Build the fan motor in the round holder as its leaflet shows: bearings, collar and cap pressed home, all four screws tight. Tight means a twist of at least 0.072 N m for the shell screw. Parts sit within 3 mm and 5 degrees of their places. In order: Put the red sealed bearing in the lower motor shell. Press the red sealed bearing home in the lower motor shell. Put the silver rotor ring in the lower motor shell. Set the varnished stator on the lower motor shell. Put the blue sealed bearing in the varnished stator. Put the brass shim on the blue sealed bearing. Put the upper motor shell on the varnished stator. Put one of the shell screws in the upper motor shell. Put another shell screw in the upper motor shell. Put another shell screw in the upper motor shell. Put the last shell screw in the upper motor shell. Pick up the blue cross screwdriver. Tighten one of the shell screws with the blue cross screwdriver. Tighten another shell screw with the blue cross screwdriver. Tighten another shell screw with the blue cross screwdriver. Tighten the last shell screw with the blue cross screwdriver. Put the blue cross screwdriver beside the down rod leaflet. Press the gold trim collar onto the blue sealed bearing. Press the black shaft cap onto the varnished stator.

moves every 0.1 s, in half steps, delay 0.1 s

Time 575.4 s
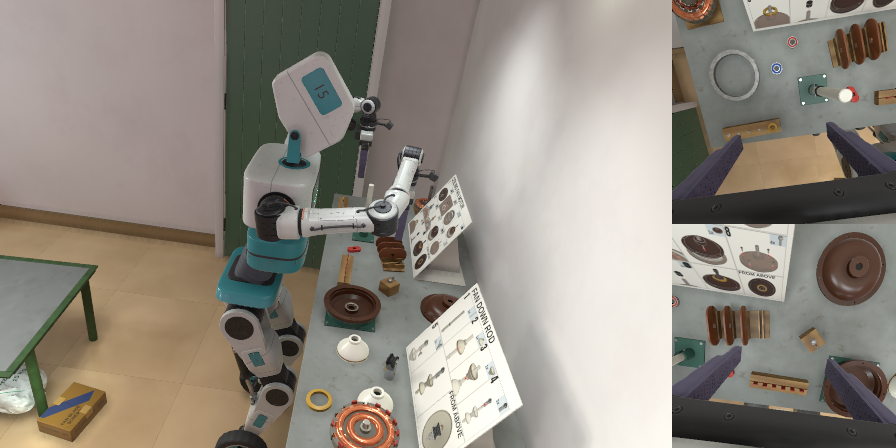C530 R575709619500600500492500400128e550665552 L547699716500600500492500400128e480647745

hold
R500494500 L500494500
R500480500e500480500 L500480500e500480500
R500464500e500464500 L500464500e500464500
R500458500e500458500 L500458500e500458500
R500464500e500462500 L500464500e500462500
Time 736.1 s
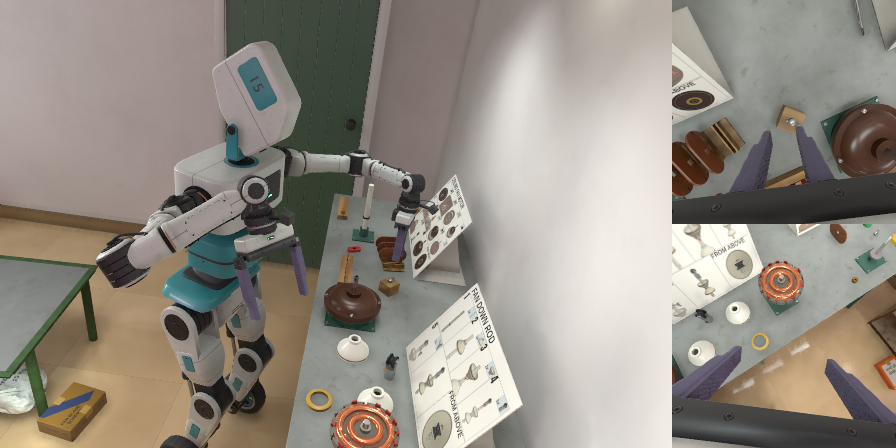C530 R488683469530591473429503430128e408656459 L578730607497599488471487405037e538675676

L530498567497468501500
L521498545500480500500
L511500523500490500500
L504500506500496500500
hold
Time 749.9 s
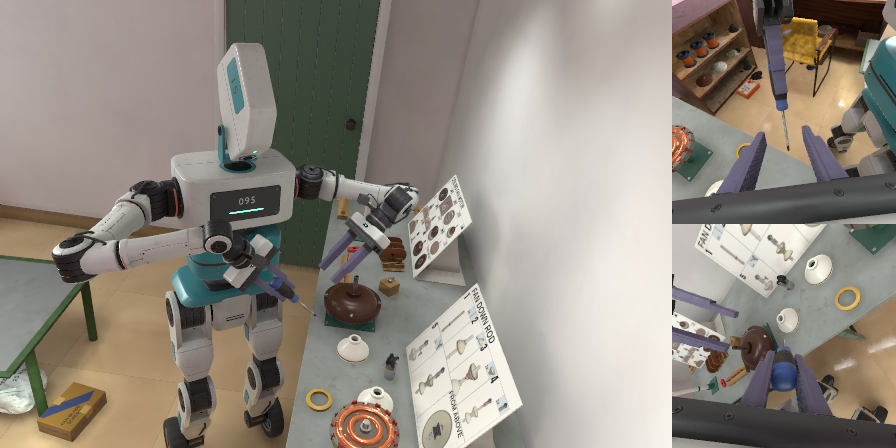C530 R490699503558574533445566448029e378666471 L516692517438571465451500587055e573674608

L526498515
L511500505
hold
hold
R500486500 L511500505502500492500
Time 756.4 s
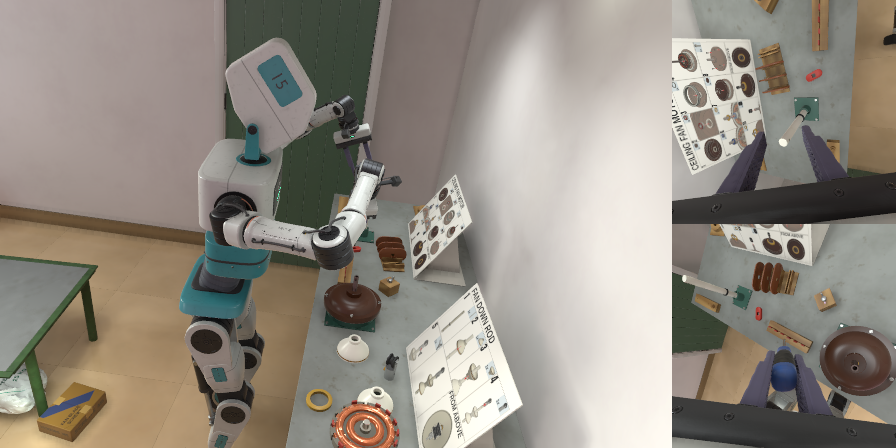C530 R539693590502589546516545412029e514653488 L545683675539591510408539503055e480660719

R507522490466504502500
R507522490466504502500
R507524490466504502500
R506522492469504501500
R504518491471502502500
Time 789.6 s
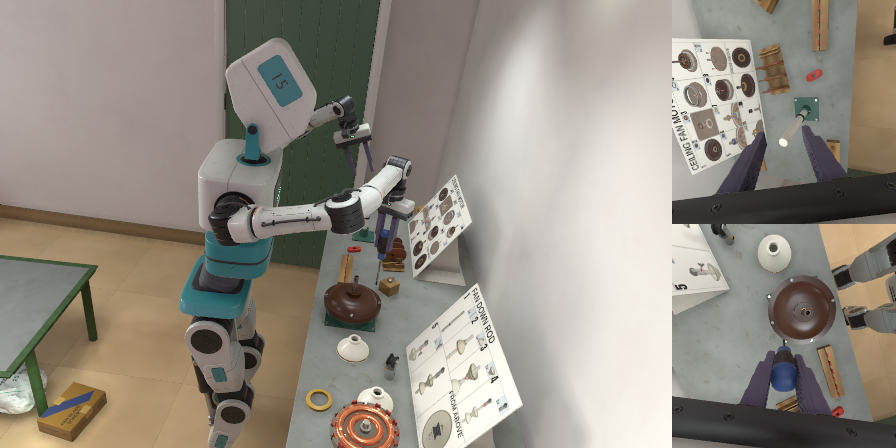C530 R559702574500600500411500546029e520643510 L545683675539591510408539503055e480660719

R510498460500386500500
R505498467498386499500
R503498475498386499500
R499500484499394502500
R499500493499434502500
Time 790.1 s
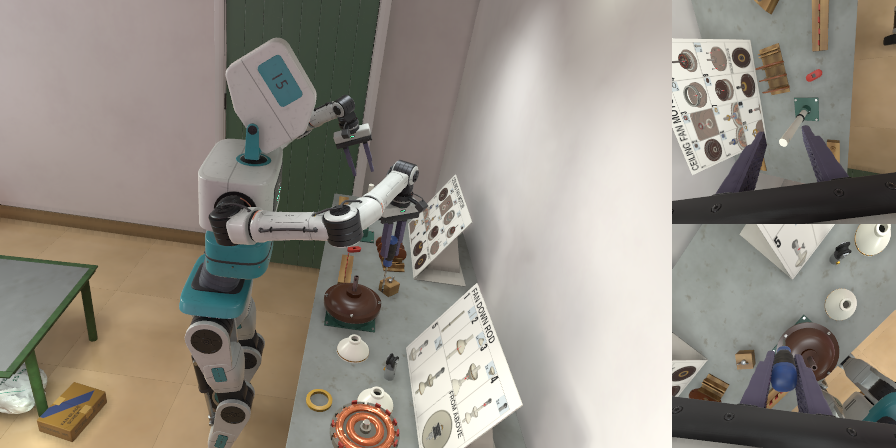C530 R562702563500600500418500443029e519647503 L545683675539591510408539503055e480660719

R501500498500476500500
hold
hold
R497514501500474500500
R496528505500448500500
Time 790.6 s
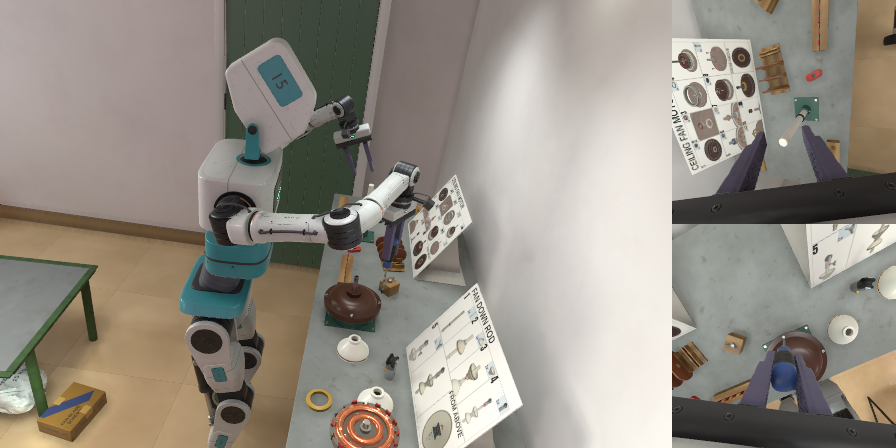C530 R562702562500600500438500422029e519648502 L545683675539591510408539503055e480660719

R498532504500438500500
R499530502500440500500e502512496
R499526502500464500500
R500518500500488500500
R500516500
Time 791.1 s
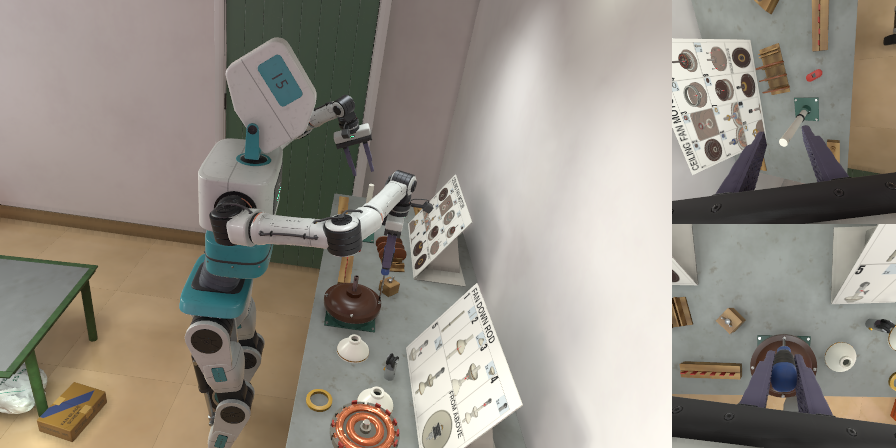C530 R561710563500600500480500402029e520652501 L545683675539591510408539503055e480660719

R498514499500508500500
R500512500500550500500
R500512500500592500500
R500512500502612501500
R500512500502618501500
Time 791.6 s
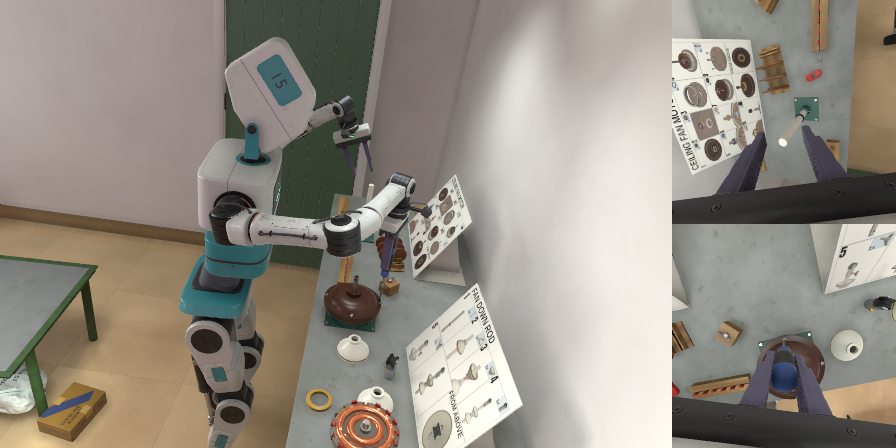C530 R561711563500600500448500414029e520652501 L545683675539591510408539503055e480660719

R500512500502618501500
R500512500500618500500e496490498
R498512499500618500500e496488498
R498512499502618501500e497492496
R498512499502618501500
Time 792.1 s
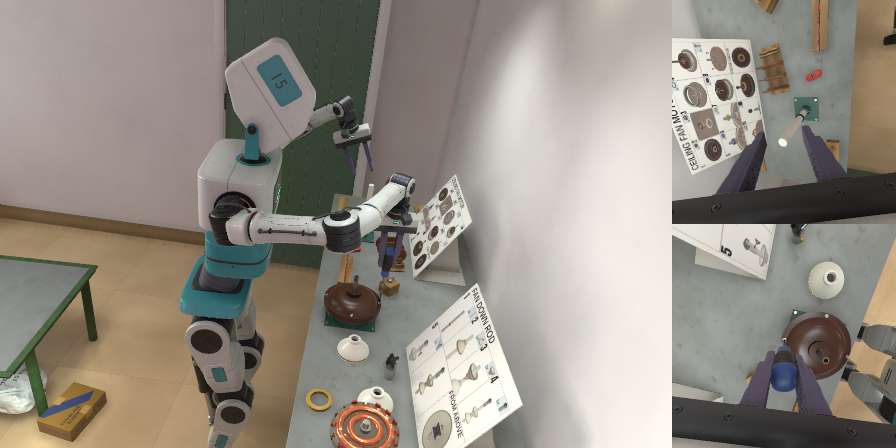C530 R561711563501600500400501507029e519650501 L545683675539591510408539503055e480661719

R500512500502618501500
R499512502501618503500
R499512502501618503500
R497512501500618500500
R497512501500618500500e496486500
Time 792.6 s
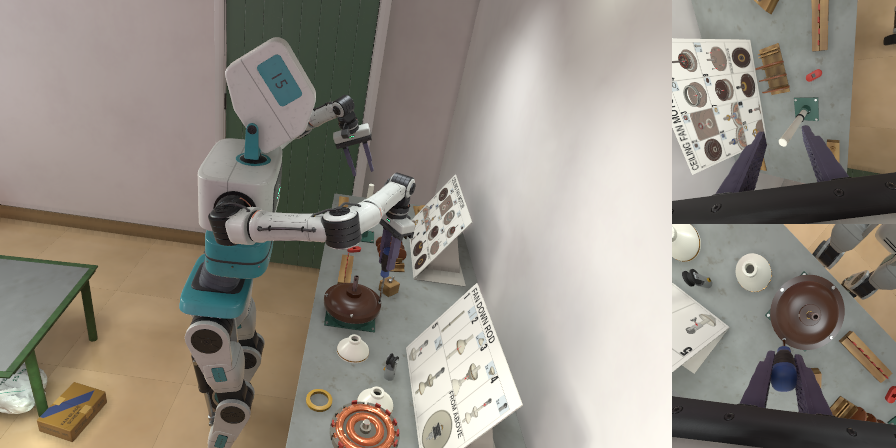C530 R561711563500600500460500592029e519647501 L545683675539591510408539503055e480660719

R499512502502618501500e496486503
R499512502501618503500e496488503
R499512502502618501500
R499512502502618501500
R499512502502618501500
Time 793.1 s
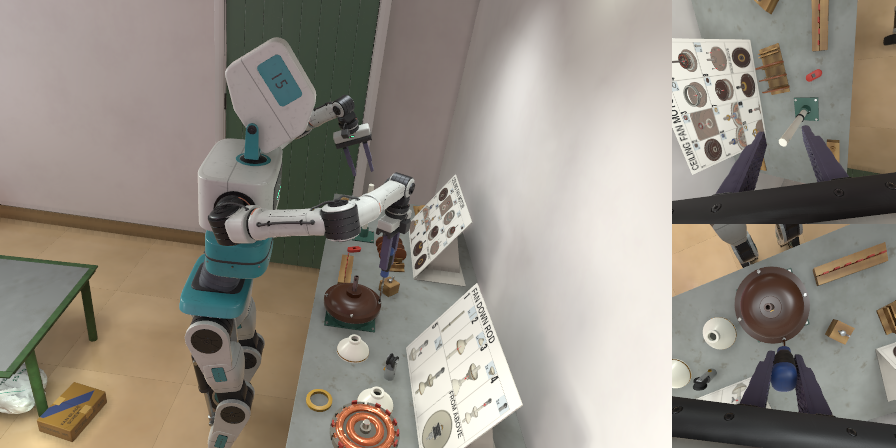C530 R561711563501600500564500577029e517642502 L545683675539591510408539503055e480660719

R501512503502618501500
R501512503502618501500
R500512500502610501500
R500512500502568501500
R500512500502526501500
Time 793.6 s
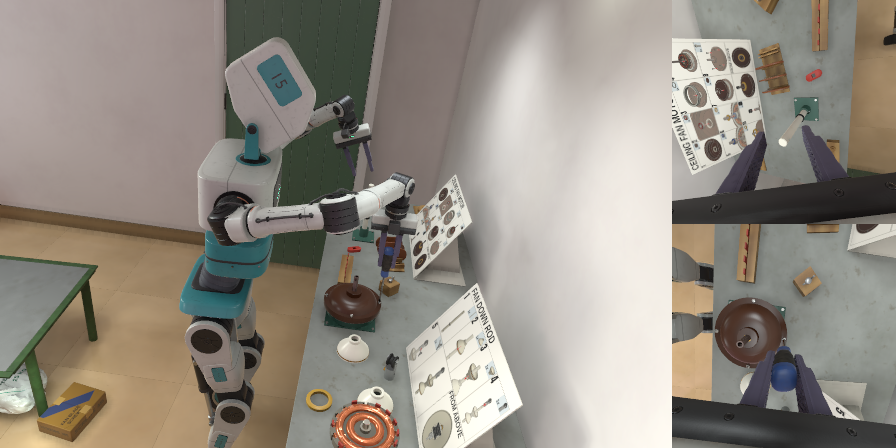C530 R561711563501600500598499481029e516639503 L545683675539591510408539503055e480660719

hold
hold
R499498502e498494504
R499488502501498503500e496488505
R499482502499484502500e498494504
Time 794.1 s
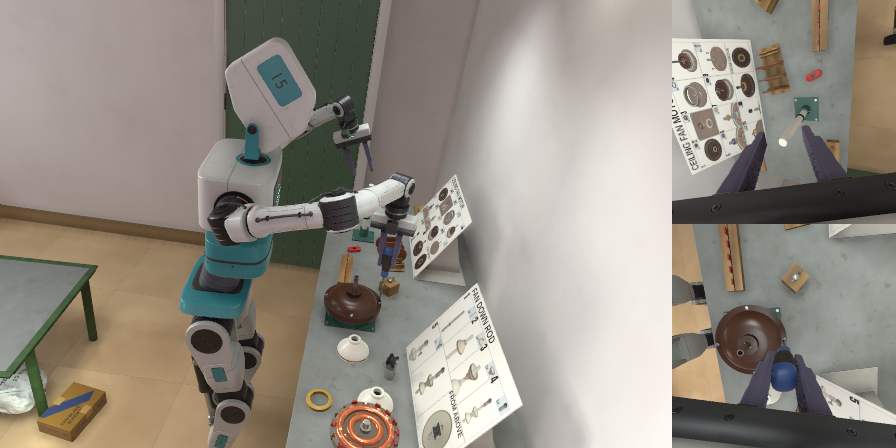C530 R561711563500600500595500470029e516638503 L545683675539591510408539503055e480661719

R500486500500464500500e501502498
R500496500500432500500e501508494
R501500498500400500500
R500500500500386500500
R500498500500384500500
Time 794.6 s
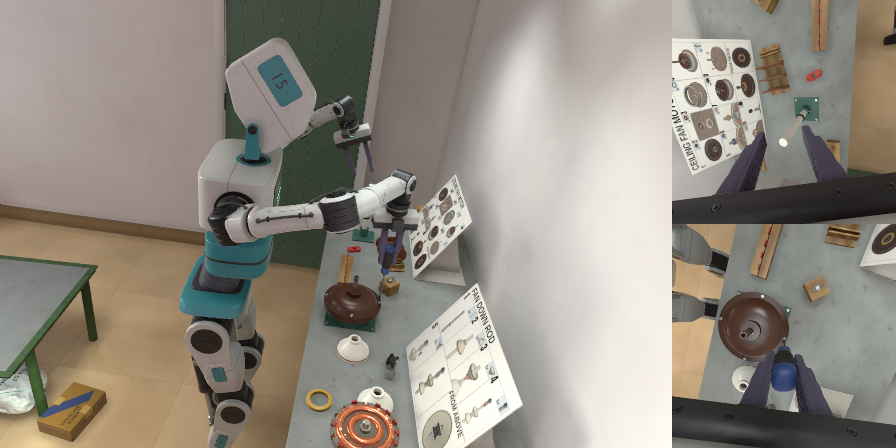C530 R561709563500600500598500520029e516639503 L545683675539591510408539503055e480660719

R498500499500384500500
R500500500500384500500
R500500500500382500500
R501500498500382500500
R501500498500384500500
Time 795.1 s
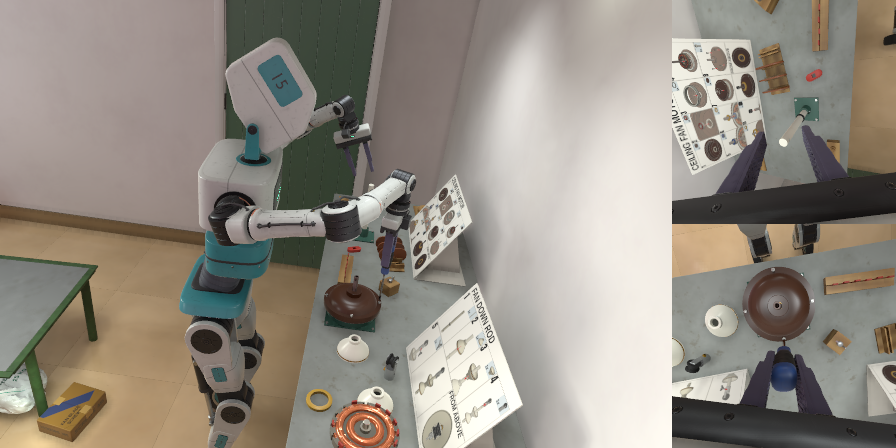C530 R561708563500600500527500596029e518644502 L545683675539591510408539503055e480660719

R501500498502384501500e503508499
R500500500502382501500
R500498500500382500500
R500500500500382500500
R502500501500384500500
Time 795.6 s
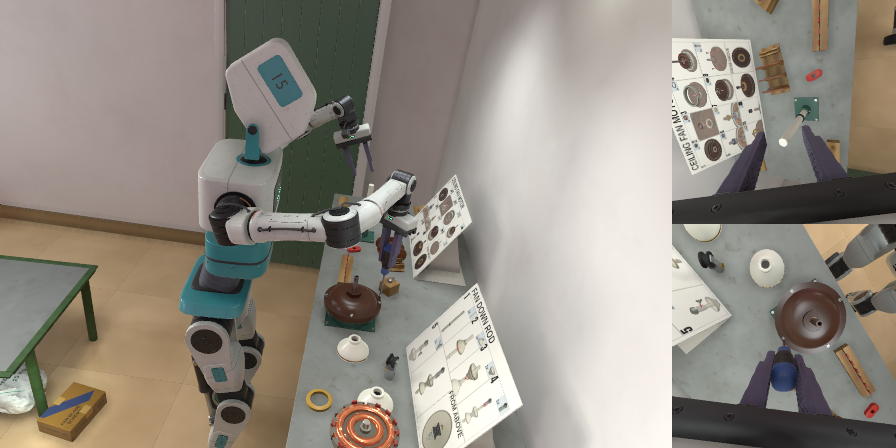C530 R561708563500600500426500567029e519647501 L545683675539591510408539503055e480661719

R502500501500384500500
R500500500500382500500
R499500502500382500500
R500500500500384500500
R500500500500384500500e502506501
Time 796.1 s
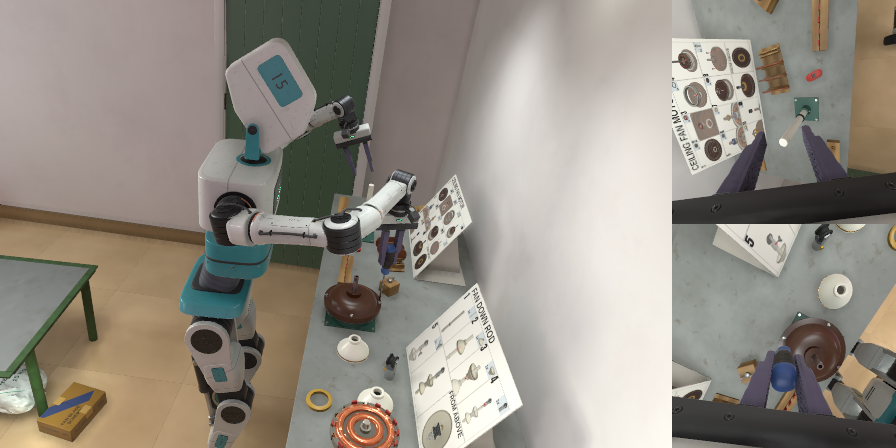C530 R561708563500600500407500463029e520651501 L545683675539591510408539503055e480661719

R500502500500388500500
R500504500500416500500
R500508500498448499500
R500512500498476499500
R499514502
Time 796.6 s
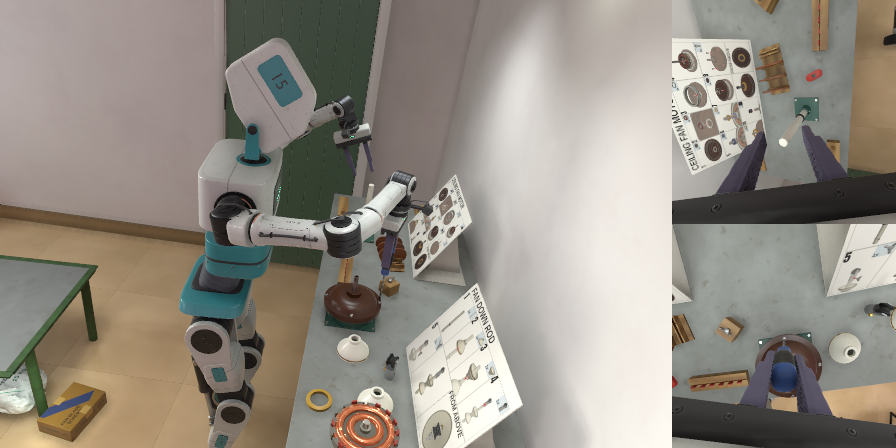C530 R561709563500600500467500406029e520653501 L545683675539591510408539503055e480661719

R499512502
R500512500502508501500
R500512500502548501500
R500512500501590503500
R500512500499610502500e496490498
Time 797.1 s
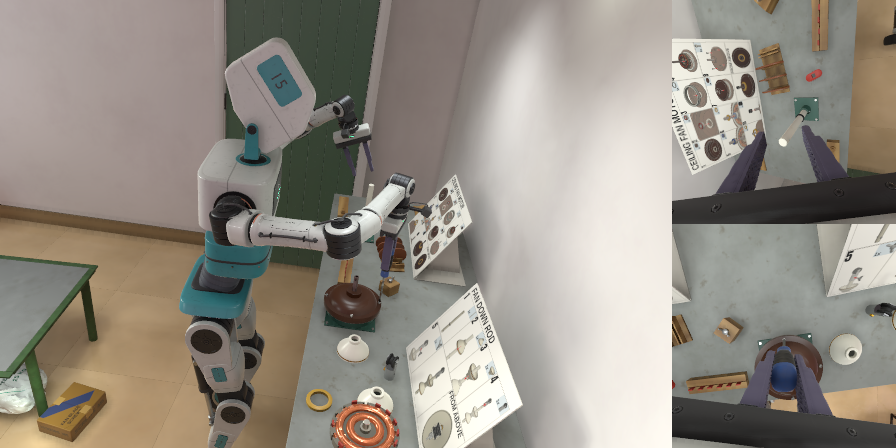C530 R561711563501600500456500410029e520654501 L545683675539591510408539503055e480660719

R500512500500614500500
R498512499500616500500
R499512497502616501500
R499512497502616501500
R498512499502616501500
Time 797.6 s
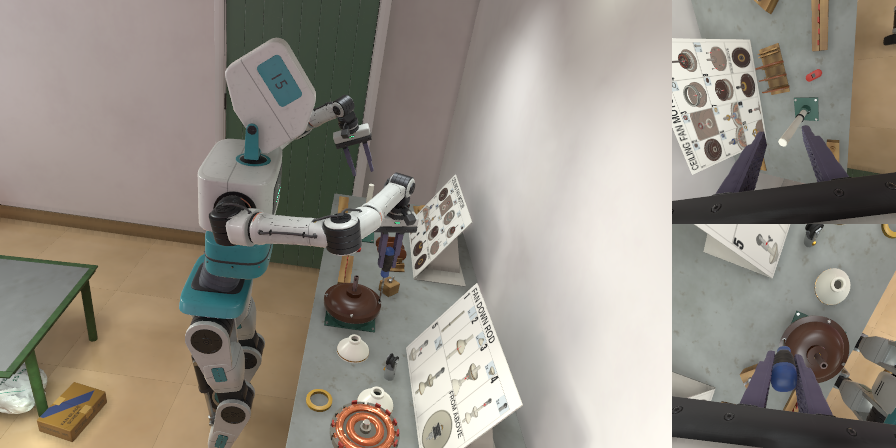C530 R561711563500600500400500494029e520651501 L545683675539591510408539503055e480661719

R498512499500616500500
R500512500499616502500
R500512500501616503500e497488501
R497512501502616501500
R497512501500616500500
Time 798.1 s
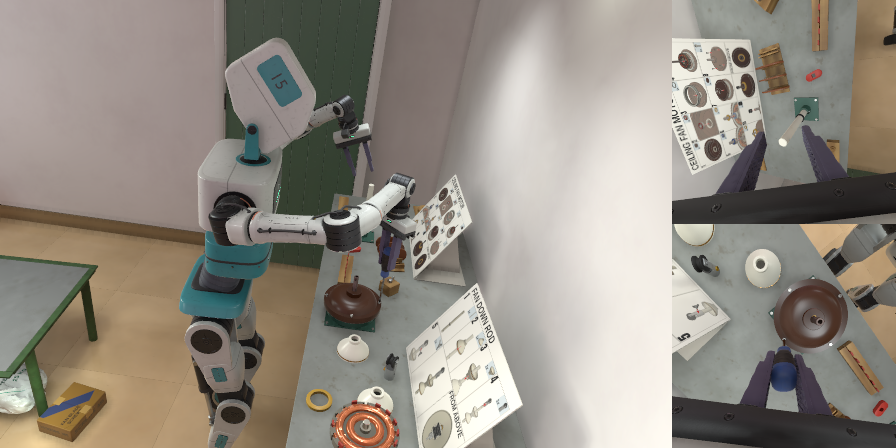C530 R561711563500600500447500585029e519648501 L545683675539591510408539503055e480661719

R499512502499616502500
R499512502501616503500
R500512500502616501500
R498512499502616501500
R499512502502616501500
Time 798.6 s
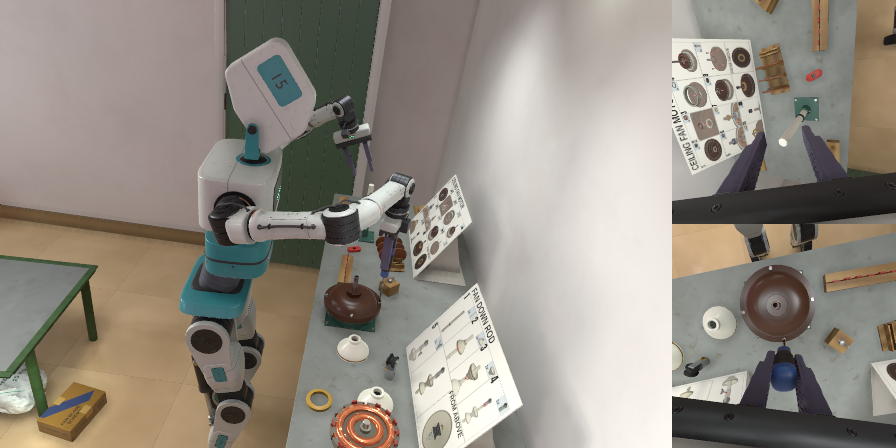C530 R561711563500600499550500587029e518645501 L545683675539591510408539503055e480660719

R499512502502616501500e496484503
R499512502502616501500
R500512500502614501500
R502512501501608503500
R502512501501568503500
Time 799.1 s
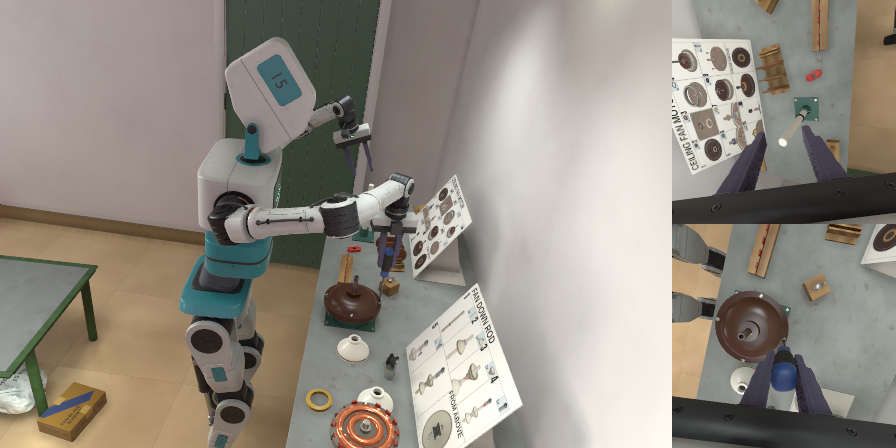C530 R561711563501600500600499498029e517641502 L545683675539591510408539503055e480660719

R499512502500526500500
hold
hold
R500498500
R500488500501498503500
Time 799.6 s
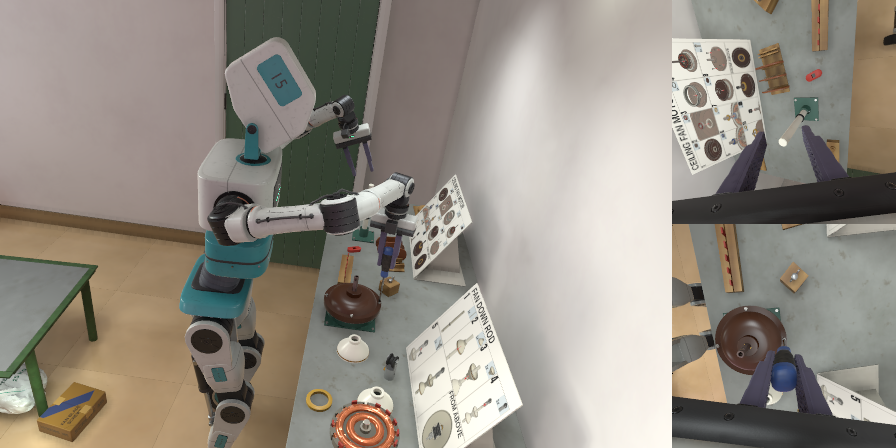C530 R561711563501600499595499468029e517639503 L545683675539591510408539503055e480660719

R500482500502484501500
R500486500500464500500
R500494500500432500500
R500500500500400500500
R498500499500386500500
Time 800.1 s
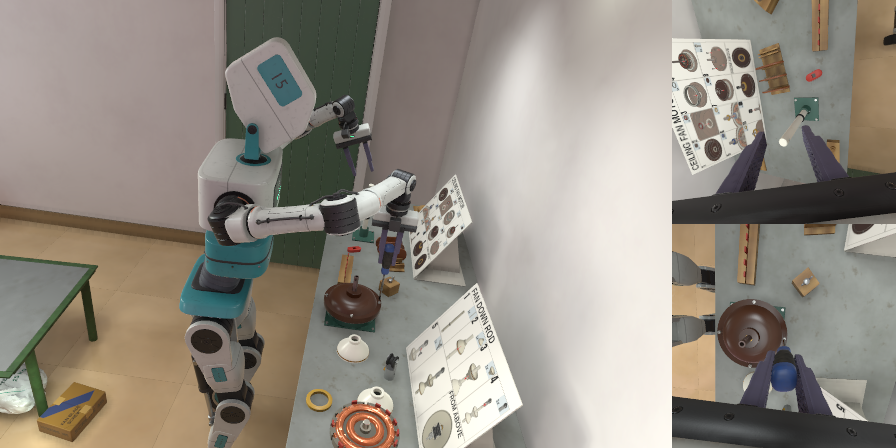C530 R561708563500600500600500496029e517640503 L545683675539591510408539503055e480660719

R498500499500384500500
R501500498500384500500
R501500498500384500500
R500500500500382500500e501508498
R500500500500382500500
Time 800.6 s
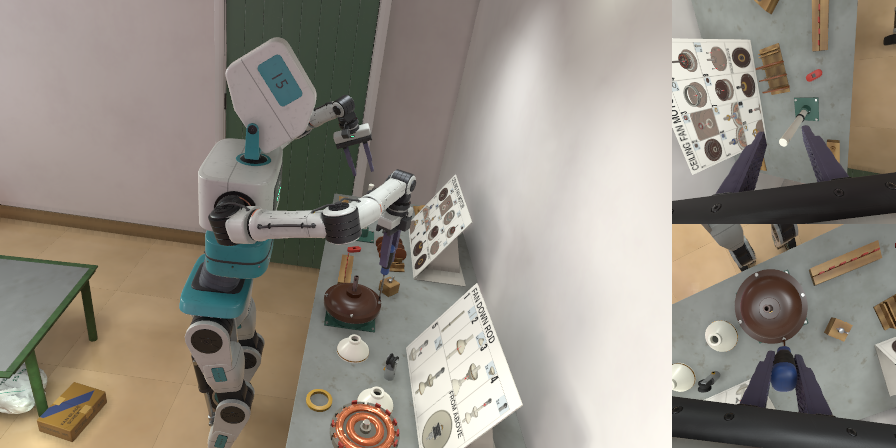C530 R561708563500600500549500587029e518645501 L545683675539591510408539503055e480660719

R500500500500384500500
R501500498500384500500
R501500498500382500500
R500500500502382501500
R500500500500384500500
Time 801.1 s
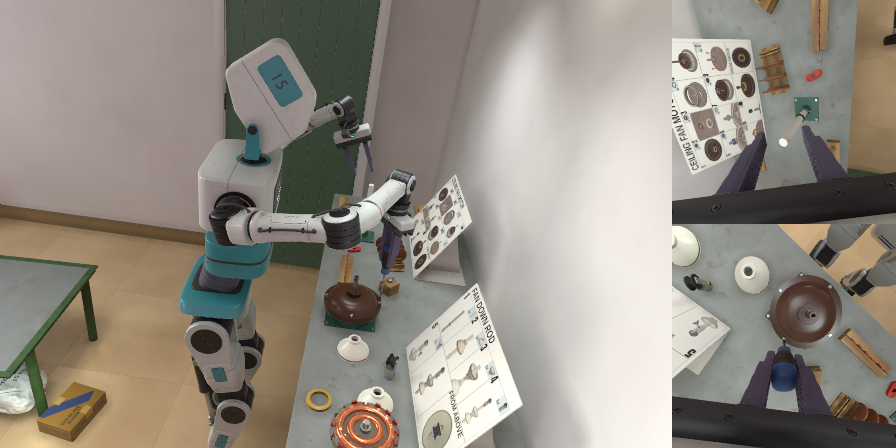C530 R561709563500600500444500583029e519648501 L545683675539591510408539503055e480661719

R502500501500384500500
R501500503499382502500
R500500500500382500500e502504501
R500500500500382500500
R500498500500384500500
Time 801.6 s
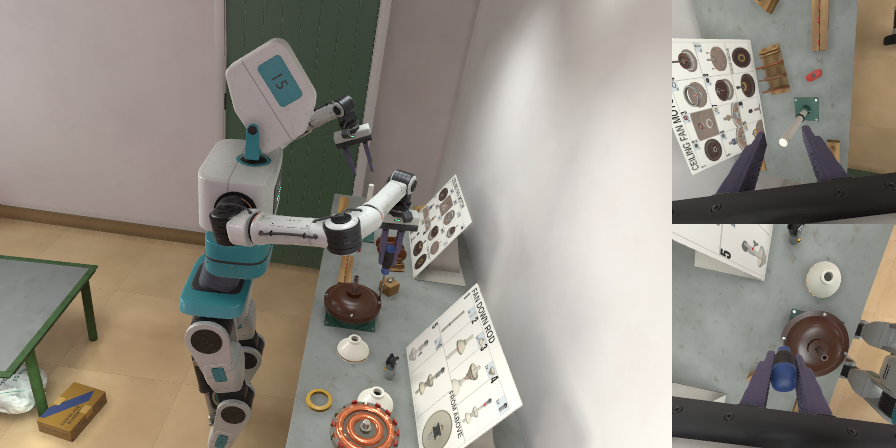C530 R561709563500600500401500487029e520651501 L545683675539591510408539503055e480661719

R500500500500384500500
R500502500500388500500
R500506500500416500500
R499508502500448500500
R500510500500476500500
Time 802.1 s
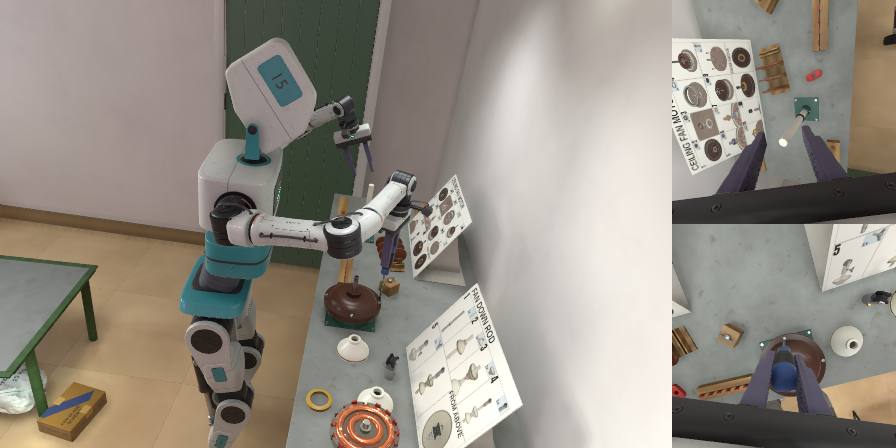C530 R561709563500600500457500409029e520654501 L545683675539591510408539503055e480660719

R500512500
R500514500
R499512502500508500500
R500512500500546500500
R500512500500590500500
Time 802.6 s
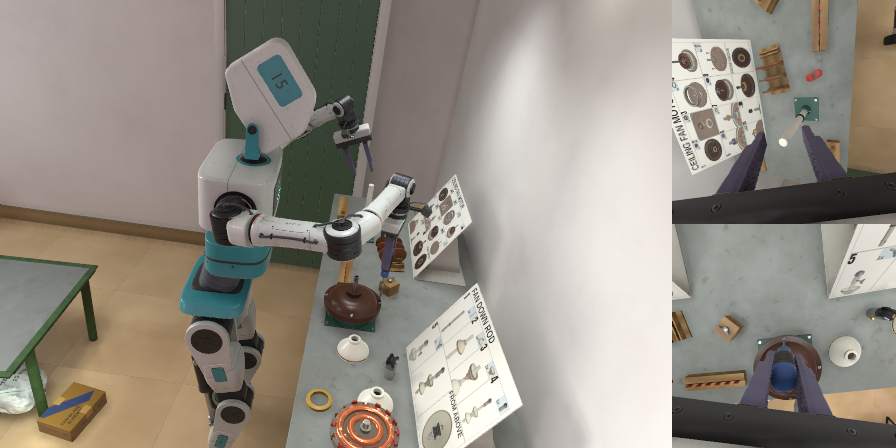C530 R561711563500600500465500406029e520655501 L545683675539591510408539503055e480660719

R501512498502610501500e497492496
R501512498502614501500
R500512500502616501500
R500512500500616500500
R500512500500614500500
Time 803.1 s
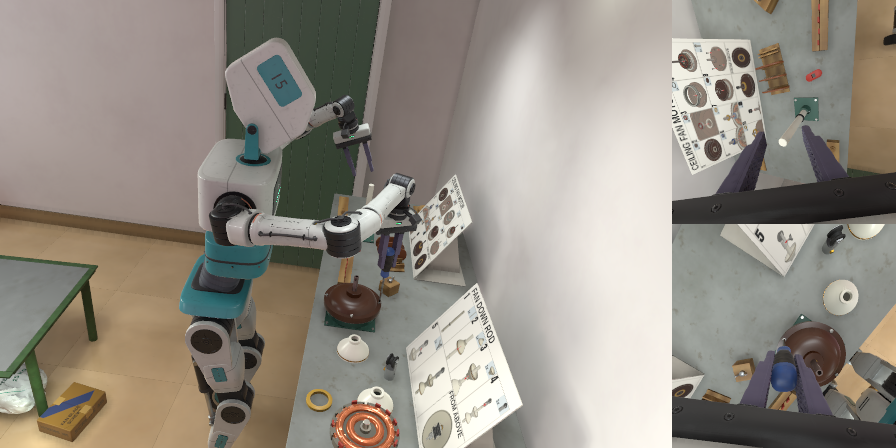C530 R561711563500600500403500474029e520653501 L545683675539591510408539503055e480661719

R498512499502614501500
R498512499502616501500
R500512500502616501500e498490499
R500512500501614503500
R499512502499614502500
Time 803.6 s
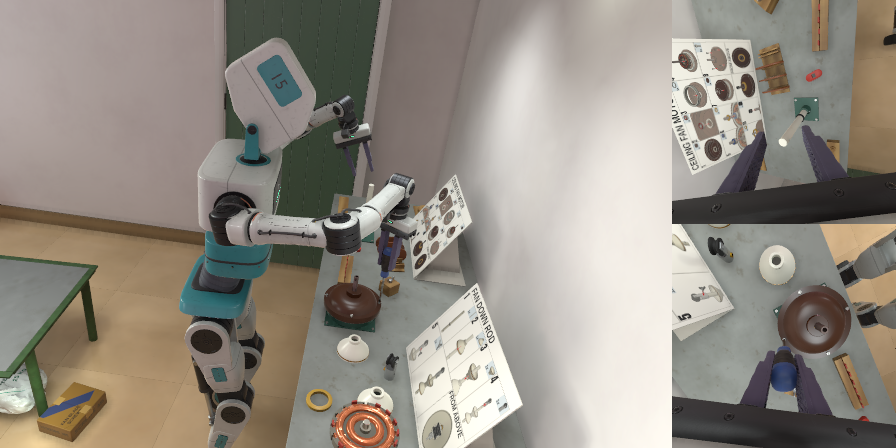C530 R561711563500600500431500572029e519650500 L545683675539591510408539503055e480660719

R497512501500616500500
R497512501500616500500
R500512500502616501500
R500512500502614501500
R499512502502614501500e497490501
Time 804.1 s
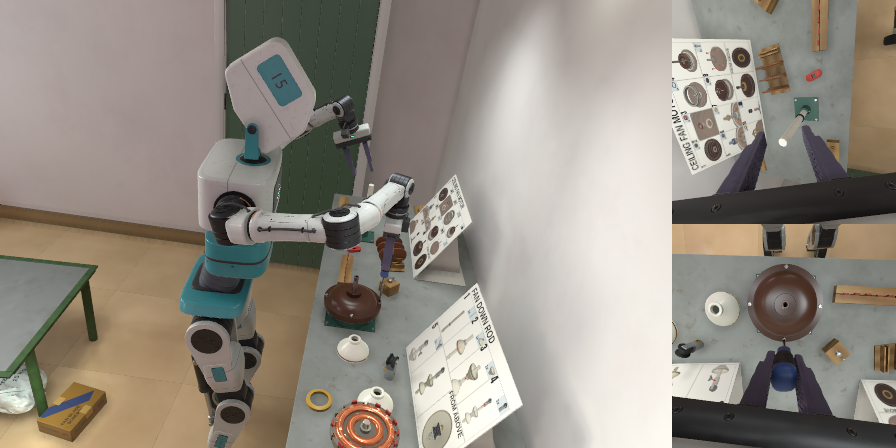C530 R561711563501600500530500595029e519648501 L545683675539591510408539503055e480660719

R499512502502614501500e496486503
R499512502501616503500e496488503
R500512500501616503500
R500512500502614501500
R499512502502608501500
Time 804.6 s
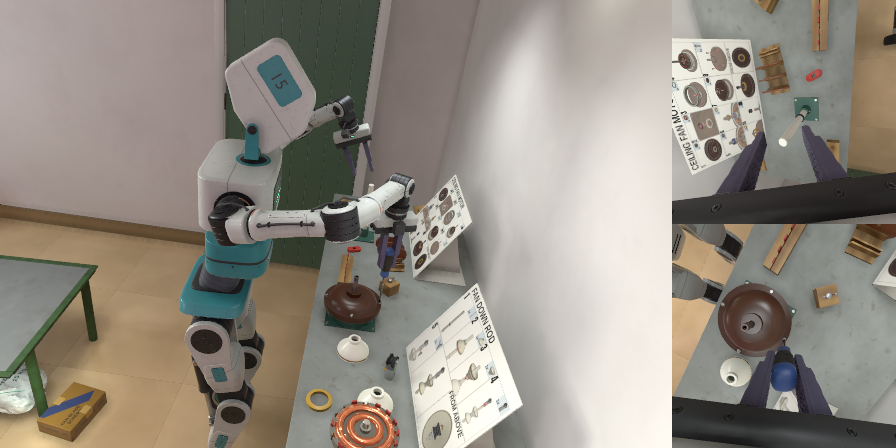C530 R561711563500600500598500520029e518643502 L545683675539591510408539503055e480661719

R499512502502568501500
R502512501501524503500
hold
R499512502
R497510501500502500500
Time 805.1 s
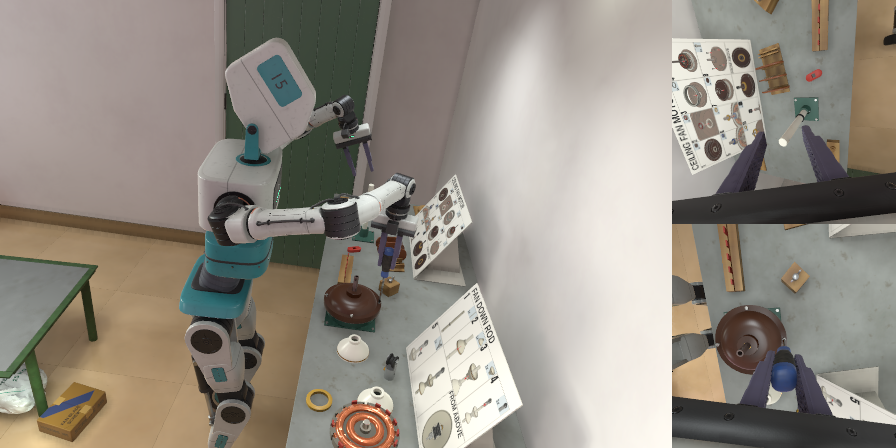C530 R561711563500600500595500469029e517642502 L545683675539591510408539503055e480661719

R499498502
R500488500502498501500
R500482500502484501500
R498486499500466500500
R498494499500432500500
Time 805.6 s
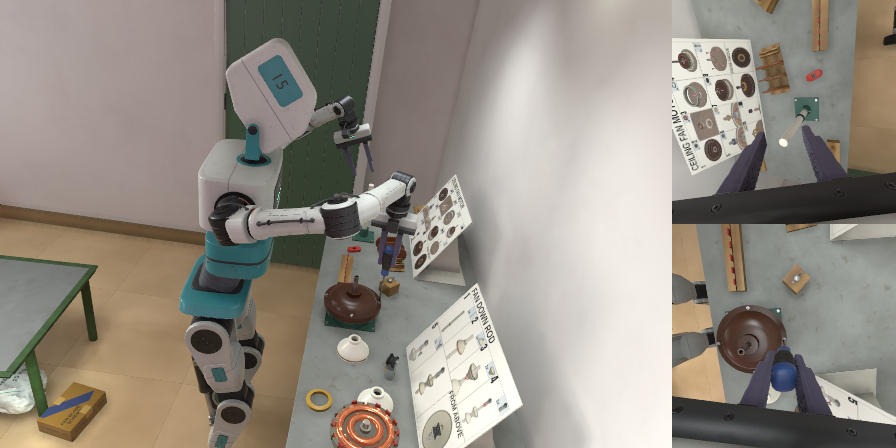C530 R561709563500600500597500474029e517641502 L545683675539591510408539503055e480661719

R500500500500400500500
R500500500500386500500
R500500500500384500500
R500500500500384500500
R501500498500382500500e503508499
